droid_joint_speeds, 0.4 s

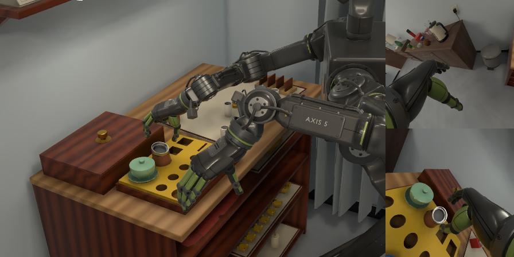R joints 63 15 -71 93 16 -86 62, 581 -20 934, 22 -13 -97, 97 6 22, 66, tips 15 6 124, 23 87 125, 6 87 126, -10 40 66, -21 39 59. L joints 60 113 -47 122 84 -68 41, 341 489 1097, 0 0 -100, -92 -38 0, 96, tips 15 12 123, 21 -106 124, 4 -106 125, -13 -107 122, -28 -104 102. Torso joints 423. Base. Camera 185 1368 1750, 18 -86 -49, -98 -18 -6

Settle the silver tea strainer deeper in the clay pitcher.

[-0.06, -0.01, -0.03, -0.08, -0.06, 0.10, 0.02, 0.31, 0.000, 0.000, 0.000, 0.000, 0.000, 0.000, 0.000, 0.000, 0.000, 0.000, 0.000, 0.000, 0.000, 0.000, 0.000, 0.00, 0.00, 0.00, 0.00, 0.00, 0.00, 0.00, 0.00, 0.000, 0.000, 0.000, 0.000, 0.000, 0.000, 0.000, 0.000, 0.000, 0.000, 0.000, 0.000, 0.000, 0.000, 0.000, 0.000, 0.000, 0.000, 0.000]
